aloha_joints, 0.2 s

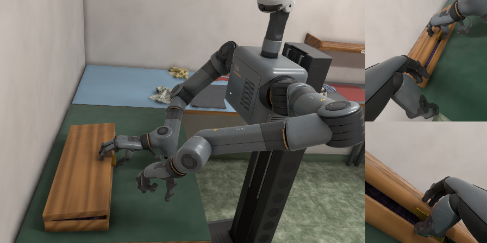R joints 35 24 -70 89 -34 -75 97, 611 -7 885, 58 -10 -81, 80 -12 58, 48, tips 17 15 124, 26 79 125, 6 79 125, -13 40 67. L joints 80 100 -99 128 93 -26 -5, 502 274 962, 1 0 -100, -71 70 0, 59, tips 17 -9 123, 27 -85 124, 6 -85 124, -13 -40 67. Torso joints 684. Camera 715 984 1625, -31 -82 -48, -95 29 12
[1.390, 1.752, -1.735, 2.235, 1.618, -0.458, -0.086, 0.62, 0.017, -0.009, 0.123, 0.027, -0.085, 0.124, 0.006, -0.085, 0.124, -0.013, -0.040, 0.067, 0.610, 0.423, -1.223, 1.555, -0.585, -1.314, 1.689, 0.50, 0.017, 0.015, 0.124, 0.026, 0.079, 0.125, 0.006, 0.079, 0.125, -0.013, 0.040, 0.067, 0.684]

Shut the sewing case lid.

[1.390, 1.752, -1.735, 2.235, 1.618, -0.458, -0.086, 0.62, 0.017, -0.009, 0.123, 0.027, -0.085, 0.124, 0.006, -0.086, 0.124, -0.013, -0.040, 0.067, 0.606, 0.421, -1.226, 1.541, -0.591, -1.305, 1.699, 0.50, 0.017, 0.014, 0.124, 0.026, 0.079, 0.125, 0.006, 0.079, 0.125, -0.013, 0.040, 0.067, 0.684]
